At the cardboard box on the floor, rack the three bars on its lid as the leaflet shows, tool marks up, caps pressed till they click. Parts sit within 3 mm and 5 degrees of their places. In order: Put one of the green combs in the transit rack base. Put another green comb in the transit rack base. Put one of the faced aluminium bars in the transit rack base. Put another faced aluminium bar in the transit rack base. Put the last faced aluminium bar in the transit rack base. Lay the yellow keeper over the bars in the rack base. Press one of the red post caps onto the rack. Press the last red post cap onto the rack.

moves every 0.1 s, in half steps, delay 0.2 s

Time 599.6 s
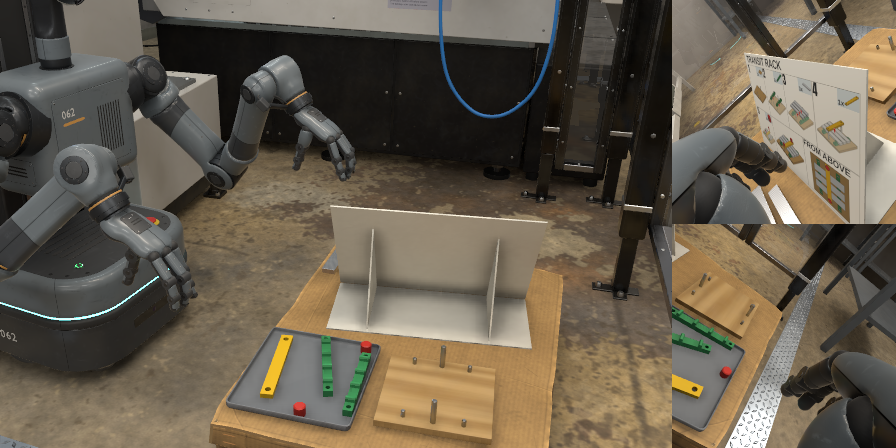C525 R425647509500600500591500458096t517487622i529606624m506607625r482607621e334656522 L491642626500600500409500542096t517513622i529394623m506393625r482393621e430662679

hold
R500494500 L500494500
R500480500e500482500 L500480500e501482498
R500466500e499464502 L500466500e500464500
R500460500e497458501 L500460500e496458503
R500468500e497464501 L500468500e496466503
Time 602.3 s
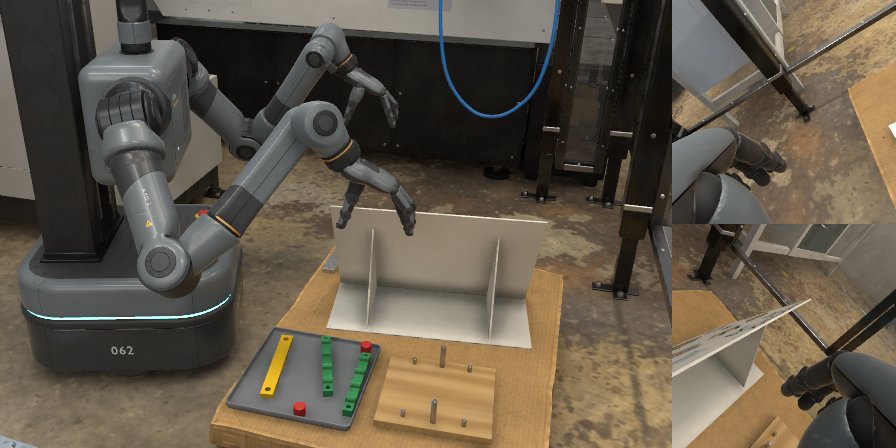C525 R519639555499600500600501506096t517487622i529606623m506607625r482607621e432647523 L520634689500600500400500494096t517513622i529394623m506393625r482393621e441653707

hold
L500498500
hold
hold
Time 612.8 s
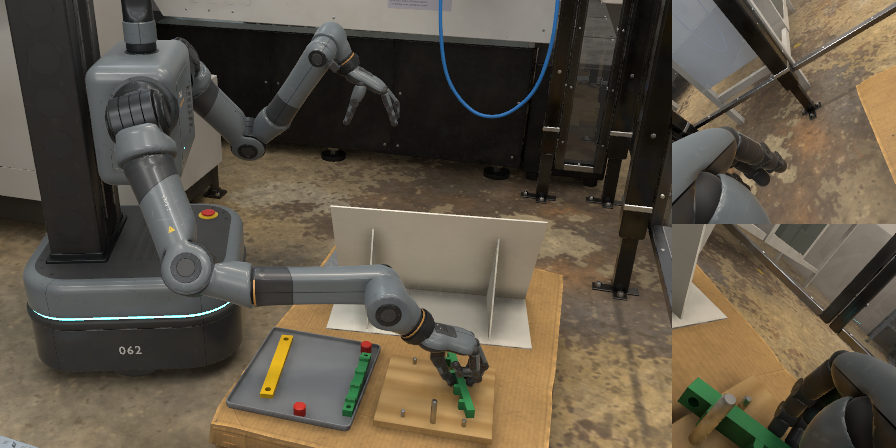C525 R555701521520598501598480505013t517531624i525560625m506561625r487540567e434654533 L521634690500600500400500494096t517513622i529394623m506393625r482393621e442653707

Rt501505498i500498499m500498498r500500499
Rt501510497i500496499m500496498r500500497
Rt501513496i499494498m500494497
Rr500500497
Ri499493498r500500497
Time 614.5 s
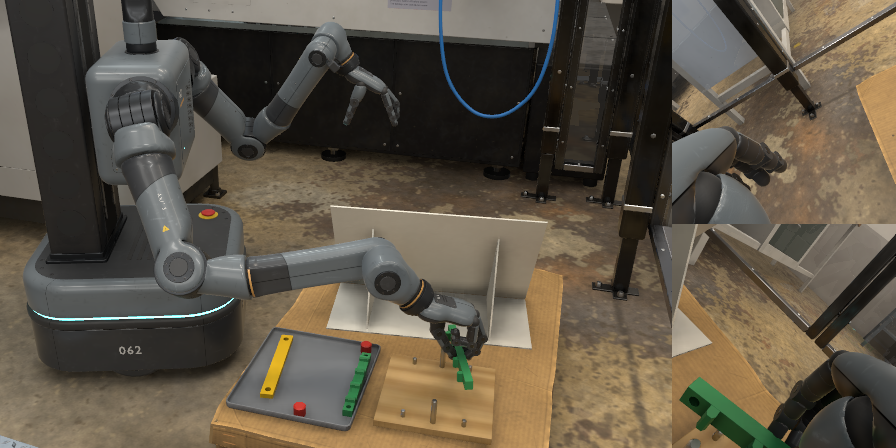C525 R551684522521598500598479504010t517533623i525559625m506559624r487541557e427654528 L521634690500600500400500494096t517513622i529394623m506393625r482393621e442653707

R396502518500508500500
R396504518500508500500
R396502518502510501500
R396502518501510503500
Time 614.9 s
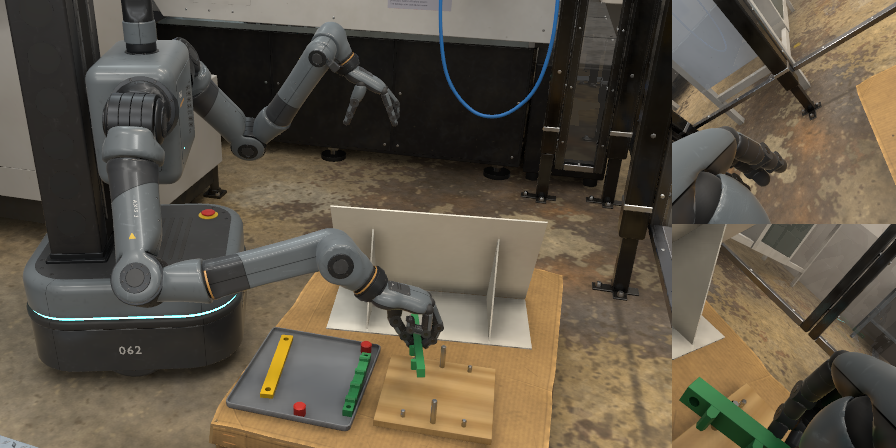C525 R529683525522598499598478497010t517533623i525559625m506559624r487542557e405659530 L521634690500600500400500494096t517513622i529394623m506393625r482393621e442653707

R396504518501508503500
R399512517502508501500
R404522520502508501500
R418540520499506502500
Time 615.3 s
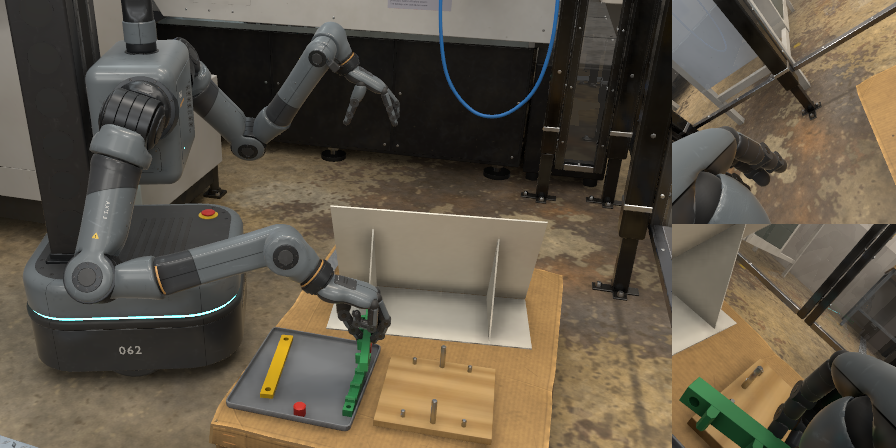C525 R507683529521598497597479490010t517533623i525559625m506559624r487542557e383658537 L521634690500600500400500494096t517513622i529394623m506393625r482393621e442653707

R434556520499502502500
R451558518
R466546515
R481530510
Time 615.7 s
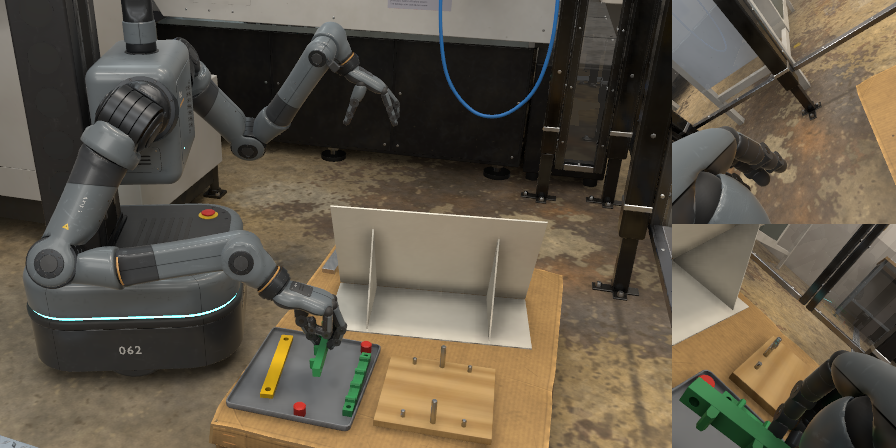C525 R490692533521598497597479486010t517533623i525559625m506559624r487542557e368656548 L521634690500600500400500494096t517513622i529394623m506393625r482393621e442653707

R491514504
hold
hold
hold
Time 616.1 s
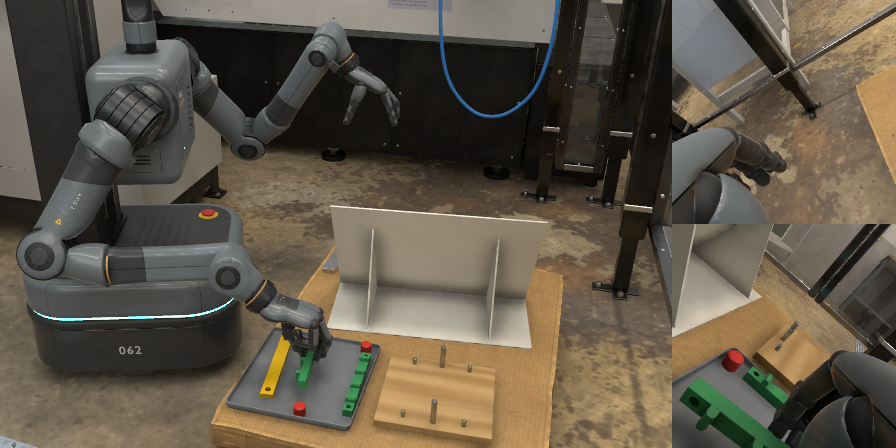C525 R487698535520598497597479486010t517533623i525559625m506559624r487542557e365655550 L521634690500600500400500494096t517513622i529394623m506393625r482393621e442653707

R503500499502500505500
R505502498502500513500t501511497i500495498m500496498r500501499
R505504498503500520500t501510497
R507506499503500523500
R510506499504500525500
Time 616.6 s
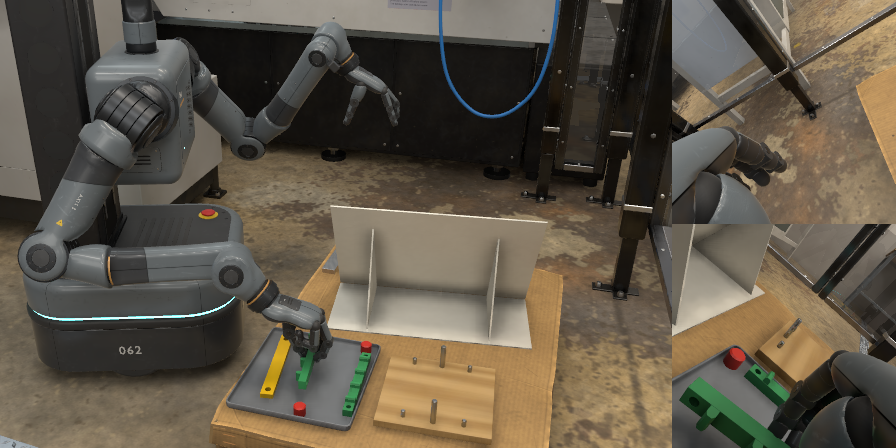C525 R487698535514599498598486486010t517533623i525559624m506559624r486542556e369656546 L521634690500600500400500494096t517513622i529394623m506393625r482393621e442653707

R509506496503500527500
R509506496502500529500
R510506499502500529500
R508506498505502528500
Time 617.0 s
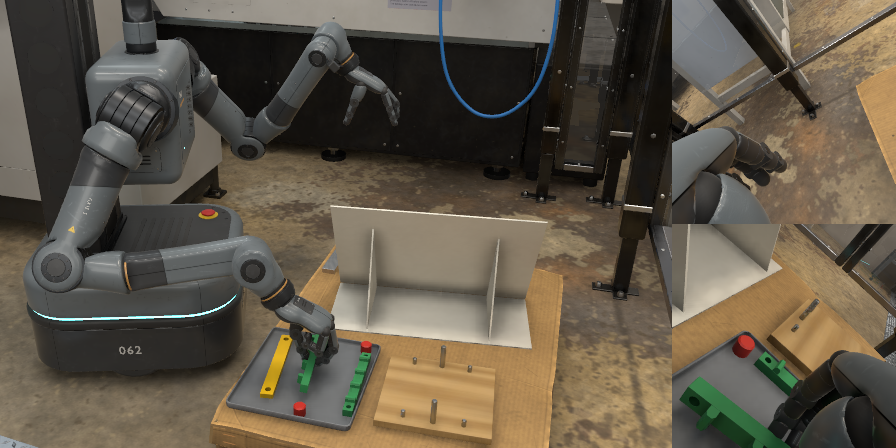C525 R488700534495600501599506486010t517533623i525559624m506559624r486543556e379658539 L521634690500600500400500494096t517513622i529394623m506393625r482393621e442653707

R508506498503502527500
R508506498502500524500
R507506499503500520500
R503510499502500513500
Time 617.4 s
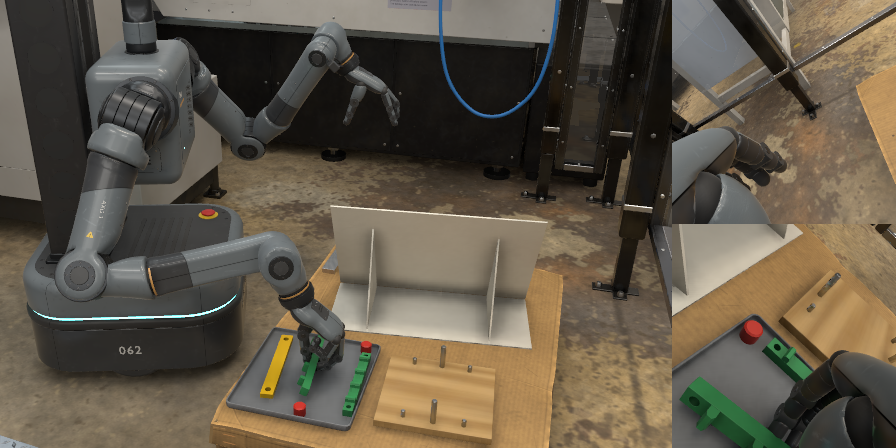C525 R489702534474596504595526486010t517533623i525559624m506559624r486543556e391659534 L521634690500600500400500494096t517513622i529394623m506393625r482393621e442653707

R503512499t501507498i500496499m500497499
R504508500499500497500t500502500i500499500m500499500
R507500499499500493500t500499500i500501500m500501500
R508496498t500499500i500501500m500501500
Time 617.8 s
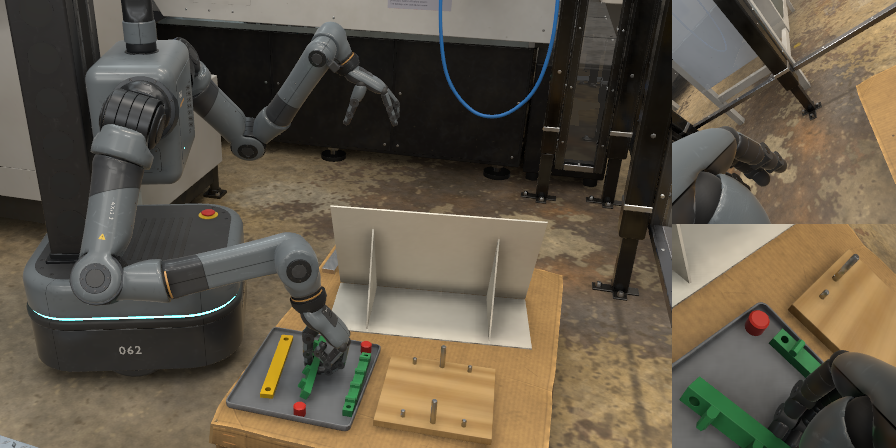C525 R490704534467594505593534487010t517532623i525559624m506559624r486543556e394659533 L521634690500600500400500494096t517513622i529394623m506393625r482393621e442653707

R510496499t500501500i500499500m500499500
R512498500t500501500i500500499m500500499
R513498498t500499500i500502500m500502500
R511498497t500493500i501508500m500509500r500499503
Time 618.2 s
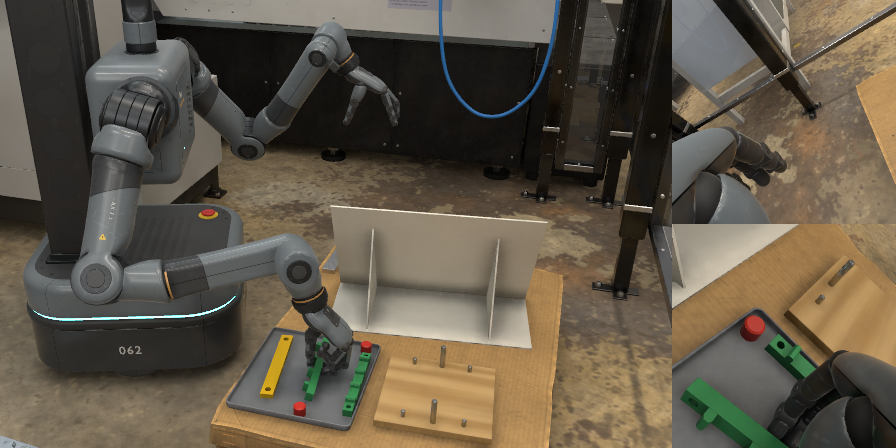C525 R492703534469595505594531487013t516531624i525560625m506560625r486543556e395659533 L521634690500600500400500494096t517513622i529394623m506393625r482393621e442653707

R511500497t500497499i500504500m500504500r500499505
R513502498t500494500i501506500m500506500r500498506
R512500500t500499500i500503500m500502500r500499505
R507486499499500497500t500496500i501505500m500505500r500499505
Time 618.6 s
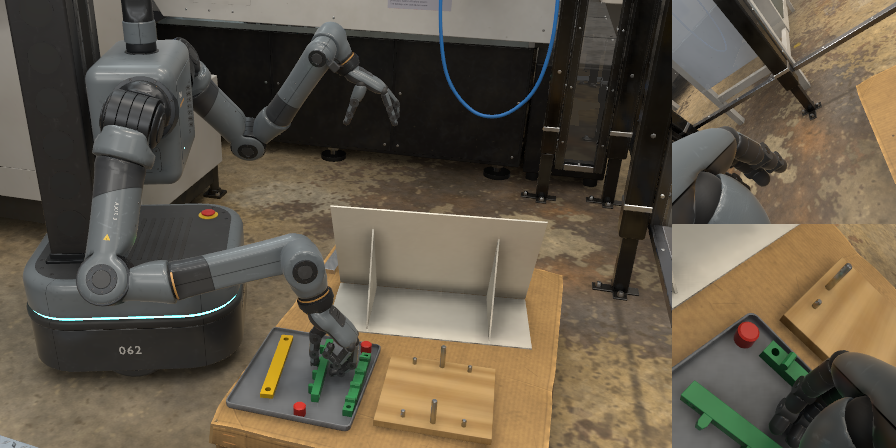C525 R495703533469595505594531487023t516527623i525566624m506566624r487542560e398660533 L521634690500600500400500494096t517513622i529394623m506393625r482393621e442653707

R500472500498500495500m500504500
R495468502499500486500
R489472503498500476500r500500501
R486472504496500470500r500500501
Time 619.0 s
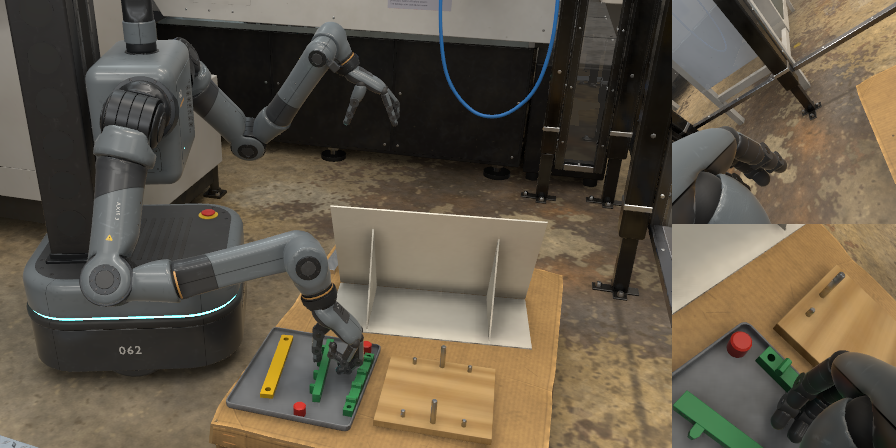C525 R496699533472596504595528486032t516523623i526571624m506571625r487540565e396659533 L521634690500600500400500494096t517513622i529394623m506393625r482393621e442653707

R487472502495500468500
R489478503497498473500
R492486502498498483500
R496494500499500493500
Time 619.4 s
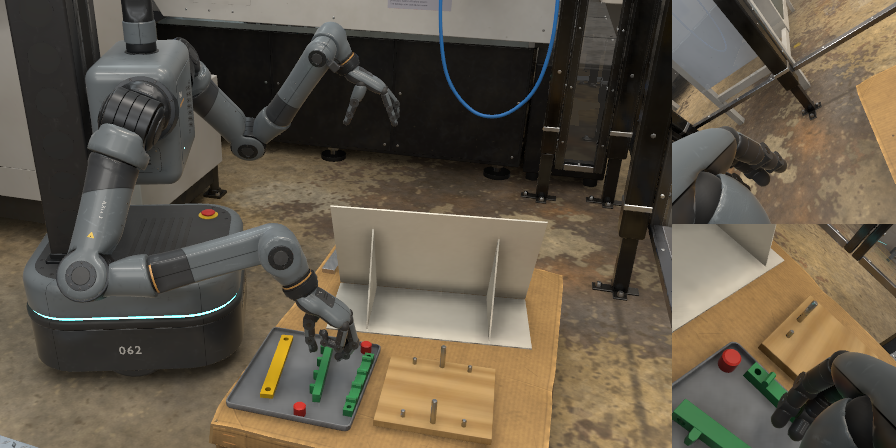C525 R494693534494600501599506486033t516522623i526571624m506572625r487540566e383658537 L521634690500600500400500494096t517513622i529394623m506393625r482393621e442653707

hold
R500500500
hold
R497502501
R487514502498502499500
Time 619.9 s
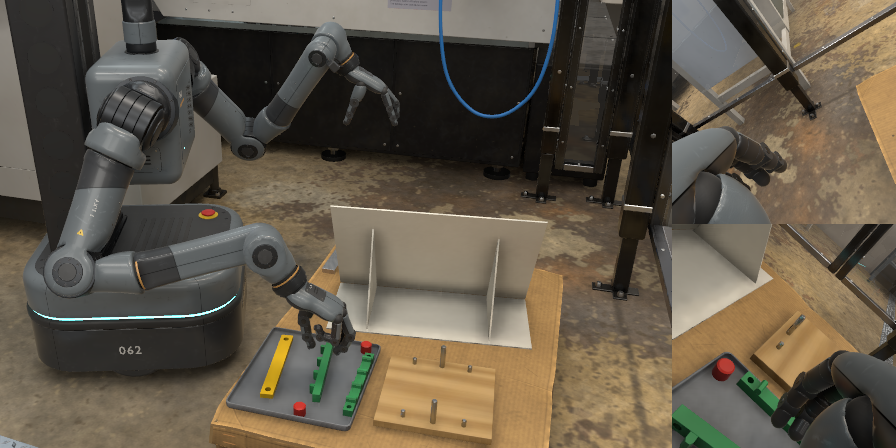C525 R493692534500600500599500486033t516522623i526571624m506572625r487540566e381658538 L521634690500600500400500494096t517513622i529394623m506393625r482393621e442653707

R475524504
R472528505500502500500
R477528503
R488526500
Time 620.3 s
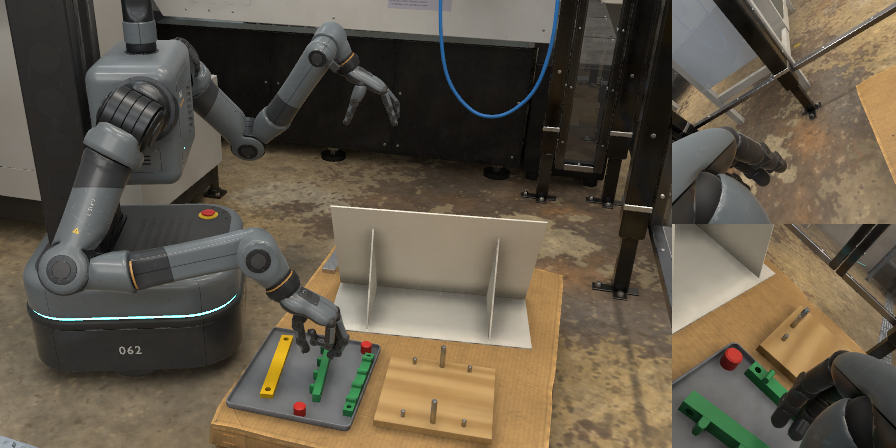C525 R489696534500600500599500485033t516522623i526571624m506572625r487540566e376658541 L521634690500600500400500494096t517513622i529394623m506393625r482393621e442653707

R497520501
R504510500
R513502498
R515500497
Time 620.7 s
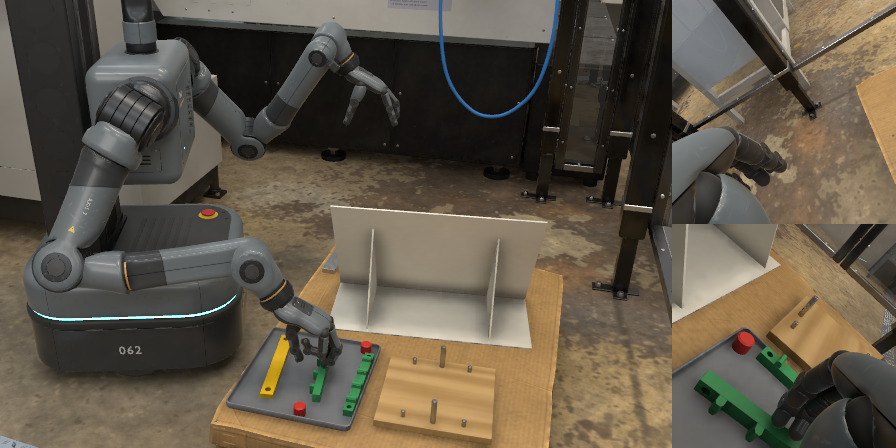C525 R488701534500600500599500484033t516522623i526571624m506572624r487540566e375658543 L521634690500600500400500494096t517513622i529394623m506393625r482393621e442653707

R515502497500502500500
R515502497
R517500498
R518498496
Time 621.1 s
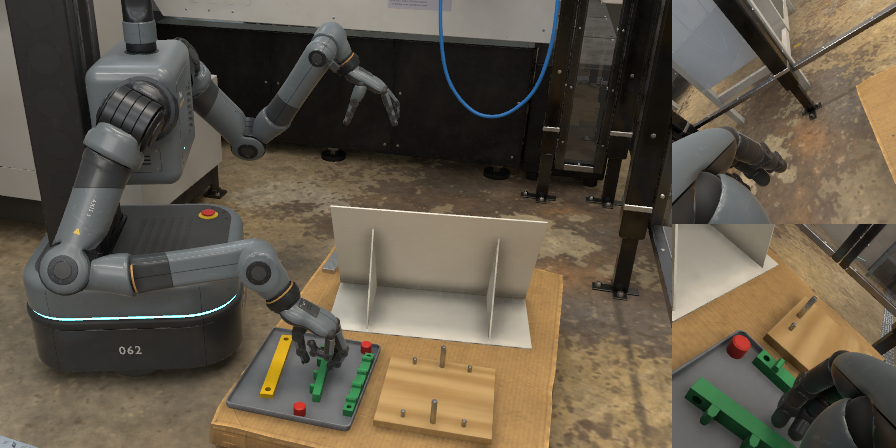C525 R492701534500600500599500484033t516522623i526571624m506572624r487540566e379659542 L521634690500600500400500494096t517513622i529394623m506393625r482393621e442653707

R518492496
R516478500
R513466505
R512462511
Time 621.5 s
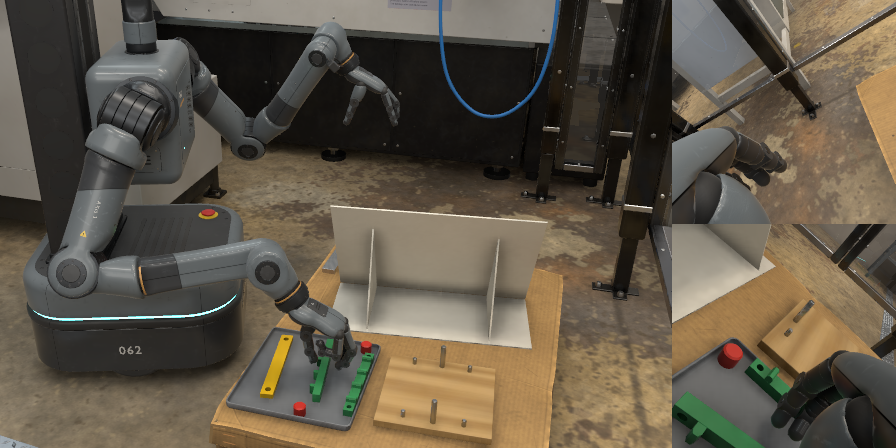C525 R495699533500600500599500484033t516522623i526571624m506572624r487540566e382660540 L521634690500600500400500494096t517513622i529394623m506393625r482393621e442653707

R511470513
R509482509
hold
hold
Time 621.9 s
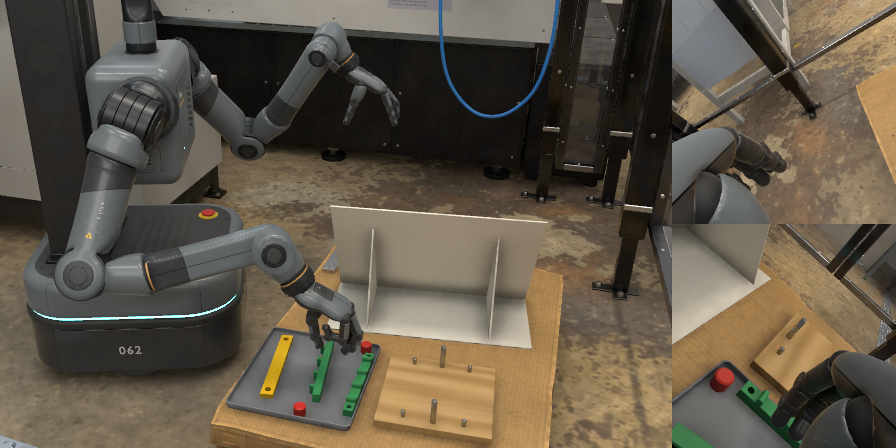C525 R498692536500600500599500484033t516522623i526571624m506572624r487540566e386660539 L521634690500600500400500494096t517513622i529394623m506393625r482393621e442653707

hold
R485508498
R470516497500498500500
R461522496
R459522495
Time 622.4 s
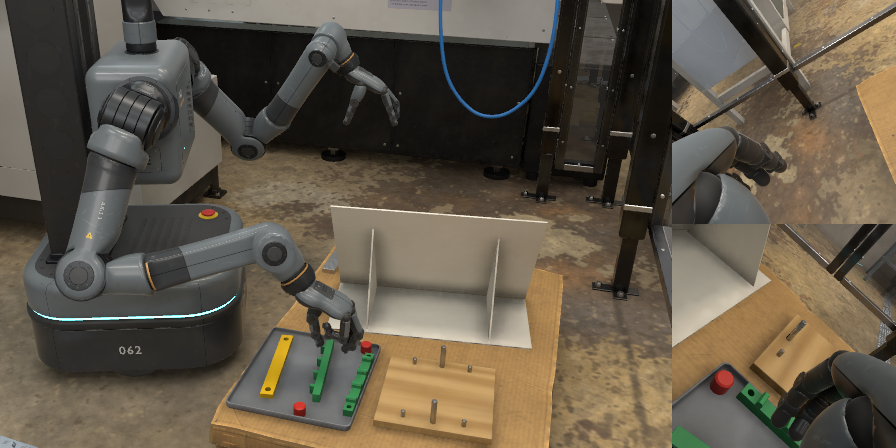C525 R495694535500600500599500484033t516522623i526571624m506572624r487540566e382659540 L521634690500600500400500494096t517513622i529394623m506393625r482393621e442653707

R468522496500498500500
R481520496
R491520500
R497518501
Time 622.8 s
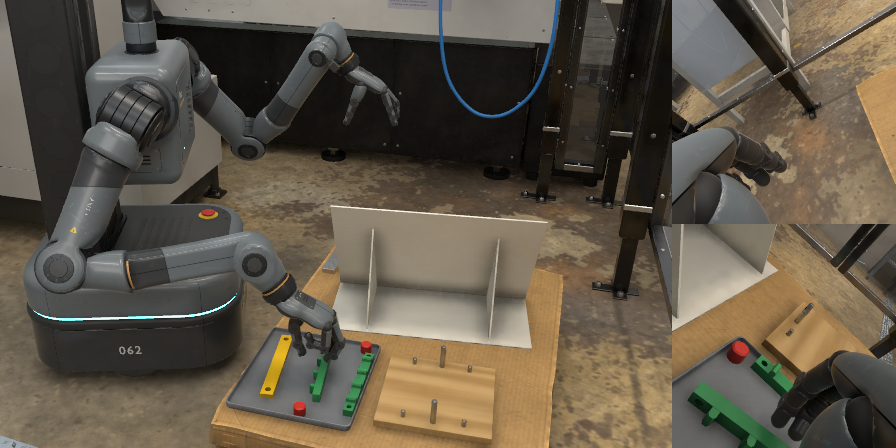C525 R488698535500600500599500485033t516522623i526571624m506572624r487540566e375657542 L521634690500600500400500494096t517513622i529394623m506393625r482393621e442653707

R500512500
hold
Ri500501501
Ri500502501
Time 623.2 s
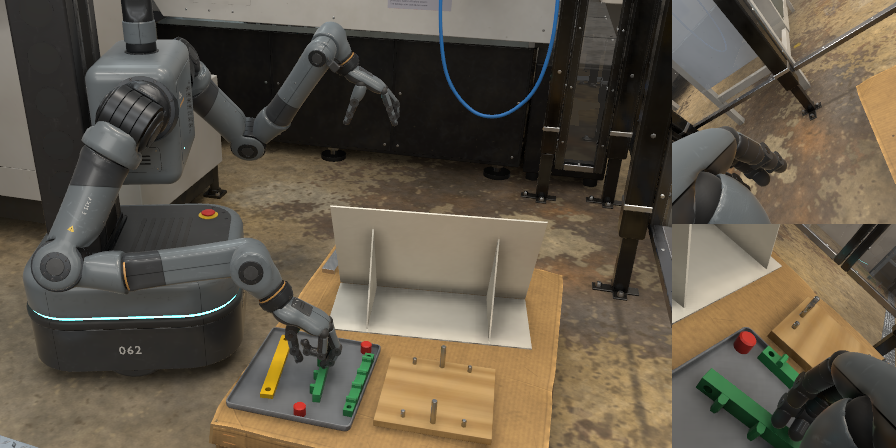C525 R488701535501600500599499485032t516522623i526570624m506572624r487540566e374657543 L521634690500600500400500494096t517513622i529394623m506393625r482393621e442653707

hold
R500502500i500503501
R501500498
R503500499
R504502500i500503500
R503506499
hold
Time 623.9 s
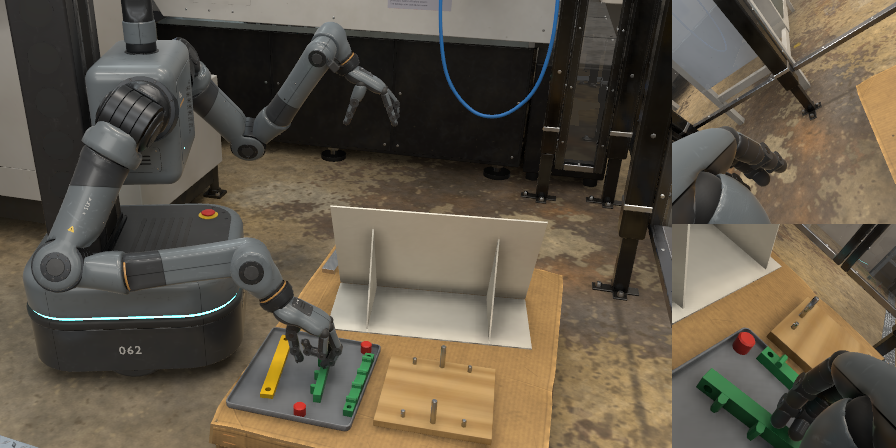C525 R488700534500600500599500485033t516522623i526571625m506572624r487540566e375658542 L521634690500600500400500494096t517513622i529394623m506393625r482393621e442653707

R500506500
hold
R504506500
R508504498
R510504499
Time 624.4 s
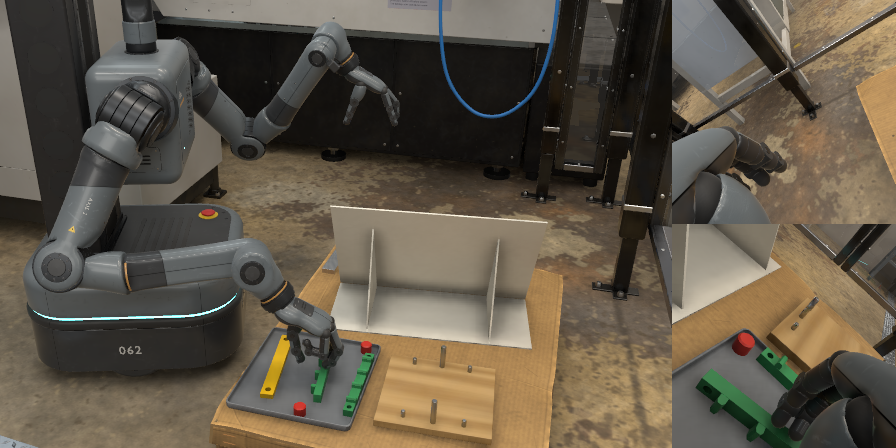C525 R488701534501600500599499485033t516522623i526571624m506572624r487540566e375658542 L521634690500600500400500494096t517513622i529394623m506393625r482393621e442653707

R510506499i500503501
R510506499
R513504498
R513504498i500498499
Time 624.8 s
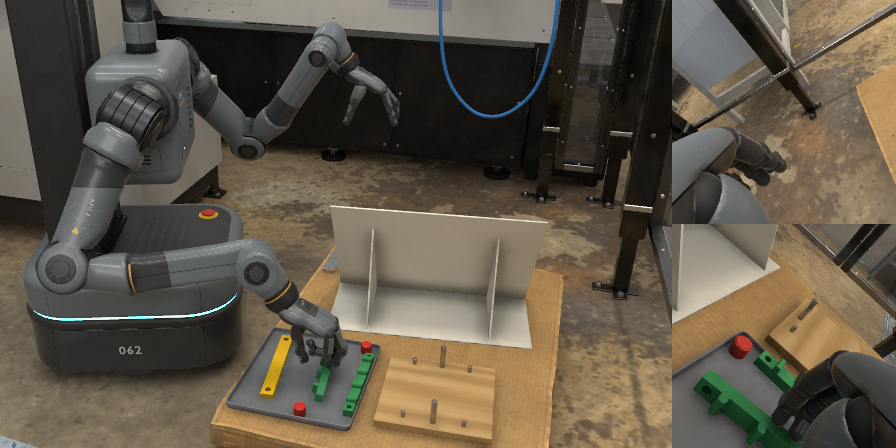C525 R491701534500600500599499485033t516522623i526574625m506570624r487540566e378658542 L521634690500600500400500494096t517513622i529394623m506393625r482393621e442653707

R513504498m500502501
R515498497i500498500
R517490498m500500501
R515478502m500499500
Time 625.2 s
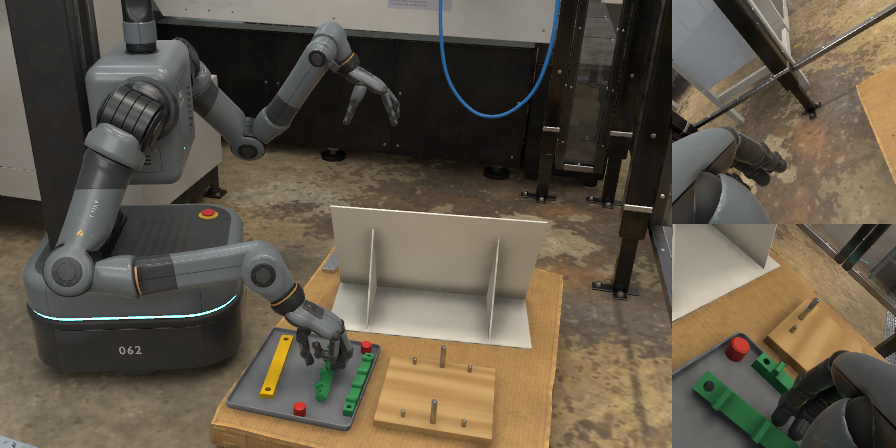C525 R493701534500600500599500485034t516522623i526572624m506572625r487540566e381659541 L521634690500600500400500494096t517513622i529394623m506393625r482393621e442653707

R513464505
R510460510
R510466515
R506480510
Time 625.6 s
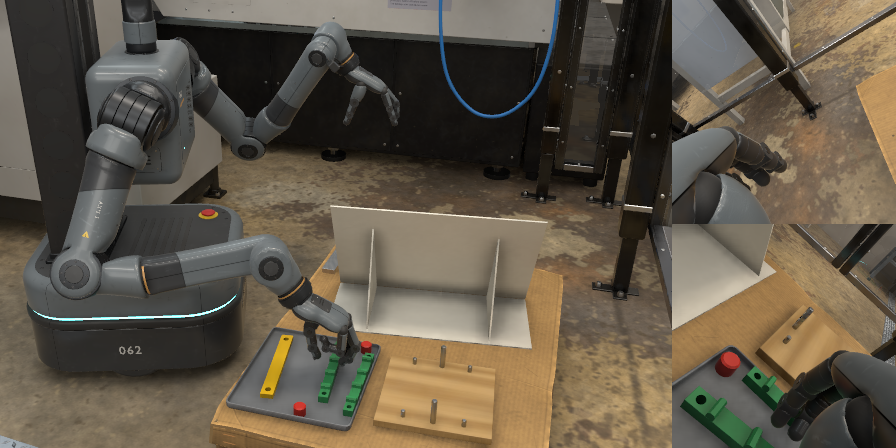C525 R497696534500600500599500485033t516522623i526572625m506572625r487540566e384660539 L521634690500600500400500494096t517513622i529394623m506393625r482393621e442653707

hold
R500500500
hold
R500502500
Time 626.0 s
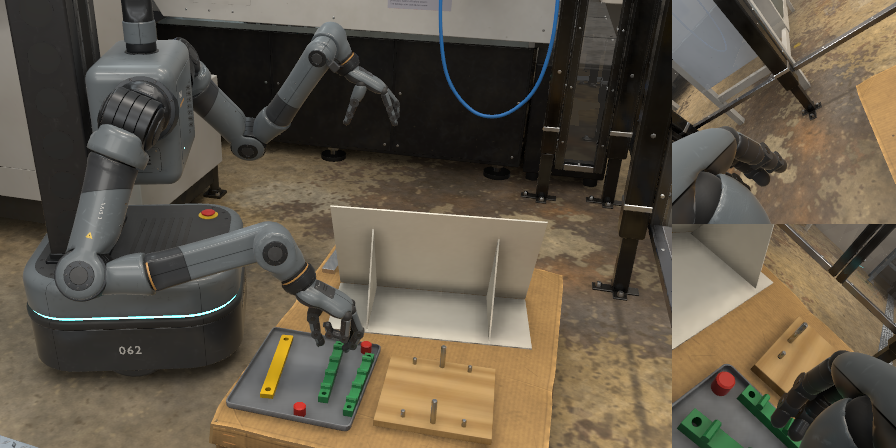C525 R498692536500600500599500485033t516522623i526572625m506572625r487540566e385660539 L521634690500600500400500494096t517513622i529394623m506393625r482393621e442653707

R500518500500504500500
R500534500500508500500
R500544500501506498500
R498546499t500502501i500496500m500497500
R498540499500502500500t500504501i499494500m500494500
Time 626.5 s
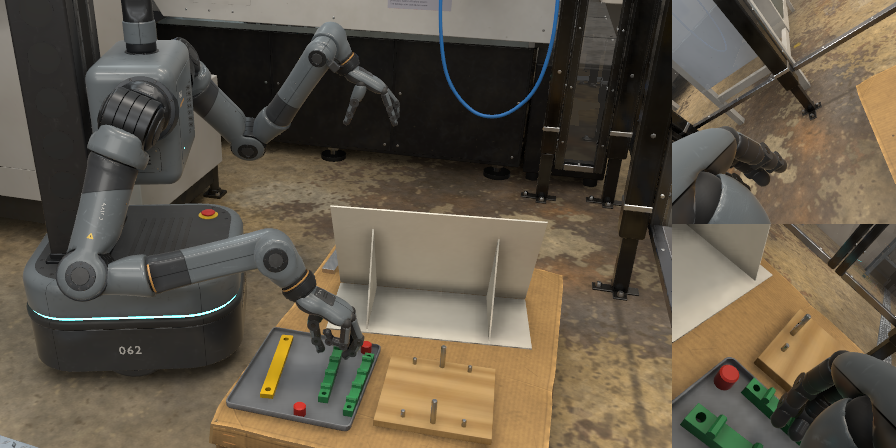C525 R498698536500600500598500482033t516522623i526571625m506572625r487540566e385661542 L521634690500600500400500494096t517513622i529394623m506393625r482393621e442653707

R500528500t500505500i499494500
Rt500506500i499494500m500494500
R500504500t500506500i499494500m500494500
Rt500505500i499493500m500494500
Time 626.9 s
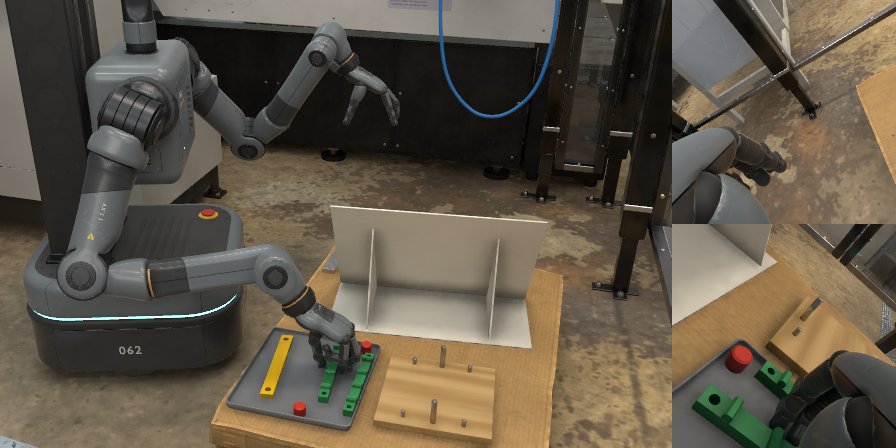C525 R498705536500600500598500481021t516527624i525564625m506565625r487540566e384662543 L521634690500600500400500494096t517513622i529394623m506393625r482393621e442653707

Rt500506500i499493500m500494500
Rt501507498i500496498m500497498
Rt502520493i499490496m500492496r500500498
Rt504532486i499485493m500487492r500500497
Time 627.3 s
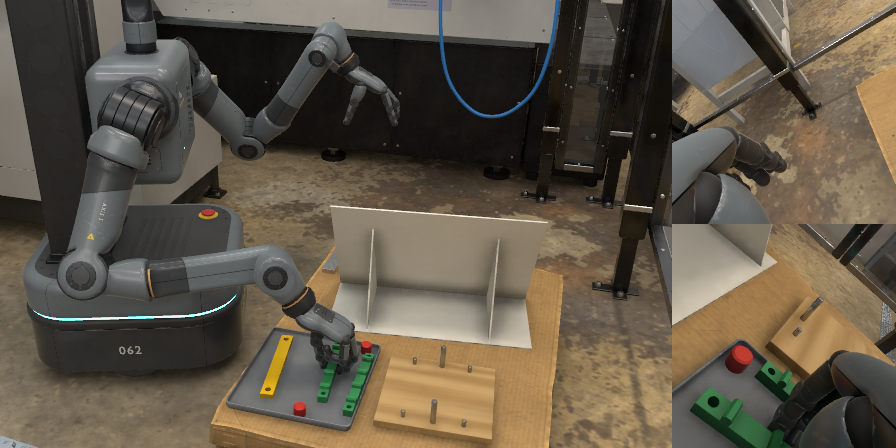C525 R498705536500600500598500481014t516529625i525560626m506560625r487540566e384662543 L521634690500600500400500494096t517513622i529394623m506393625r482393621e442653707

R500500500t505534485i499483493m500485492r500500497
R502496501r500500497
R505480498t505532486i499482493r500500497
R514460496r500500497
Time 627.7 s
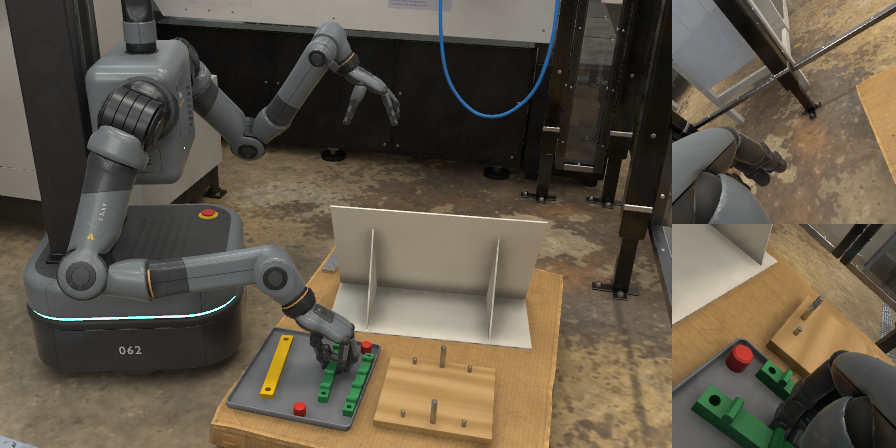C525 R498705536500600500598500481012t516532623i525560625m506560624r487540563e384662543 L521634690500600500400500494096t517513622i529394623m506393625r482393621e442653707

R534444489r500500497
R554440482
R573448476500502500500r500501498
R584458473
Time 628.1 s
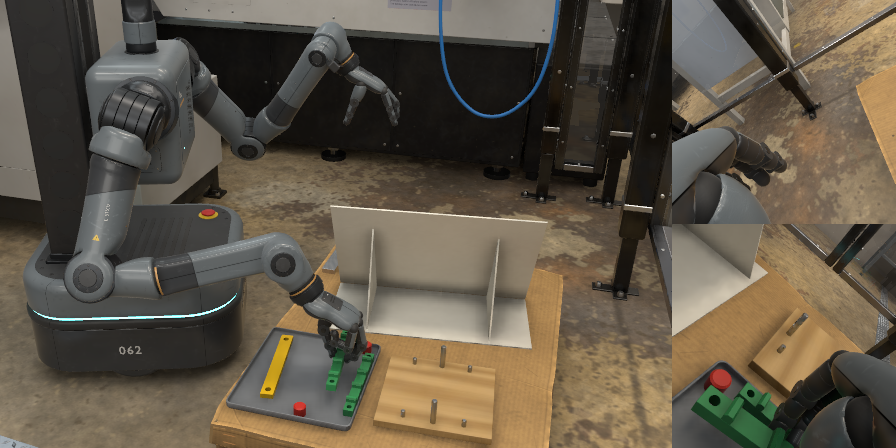C525 R505694533500600500598500481012t516532623i525560625m506560624r487540559e392662539 L521634690500600500400500494096t517513622i529394623m506393625r482393621e442653707

R587466471500502500500
R590474470r500501498
R591480468498502499500
R591484468499502497500
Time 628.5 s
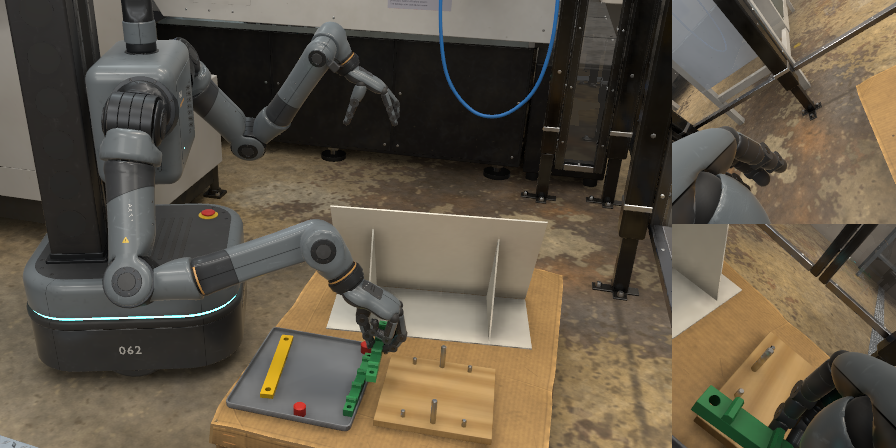C525 R523687527499600501598501480012t516532623i525560625m506560624r487542558e413661534 L521634690500600500400500494096t517513622i529394623m506393625r482393621e442653707

R592490471499502497500
R592496471
R590502470498502499500
R583508471
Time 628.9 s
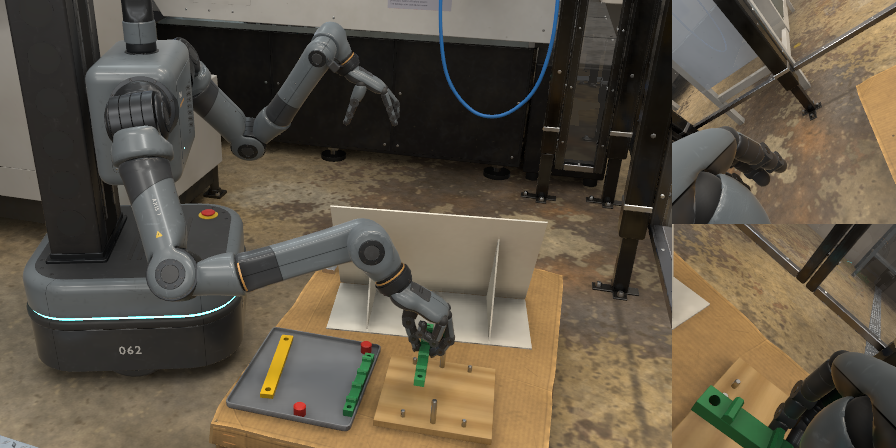C525 R544685521500600500598500479012t516532623i525560625m506560624r487542556e433655533 L521634690500600500400500494096t517513622i529394623m506393625r482393621e442653707

R560516479499502497500
R537522486
R518518496
R504508500
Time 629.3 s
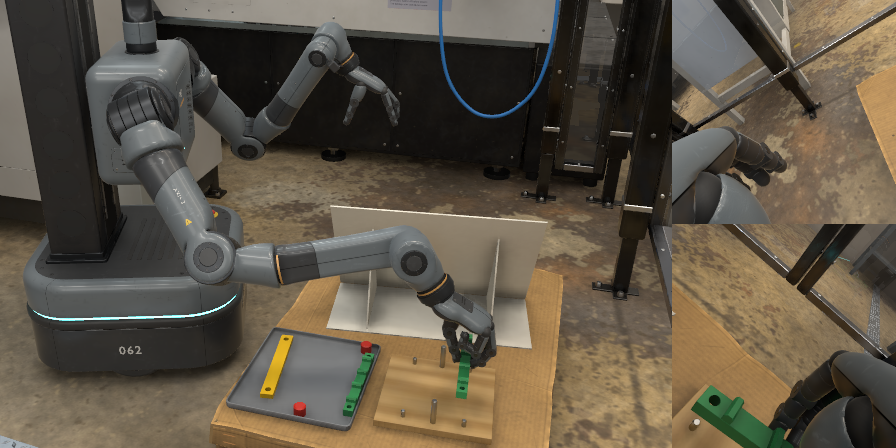C525 R558688516500600500597501477012t516532623i525560625m506560624r487542556e446649535 L521634690500600500400500494096t517513622i529394623m506393625r482393621e442653707

hold
hold
R500518500
R500534500499502497500
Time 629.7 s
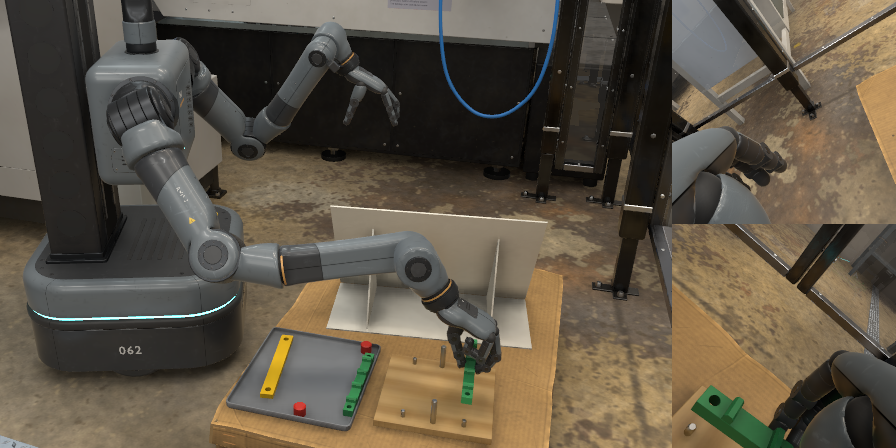C525 R558689516500600500597500478012t516532623i525560625m506560624r487542556e447649535 L521634690500600500400500494096t517513622i529394623m506393625r482393621e442653707

R498544499
R498542499500500496500
R500536500
R500526500
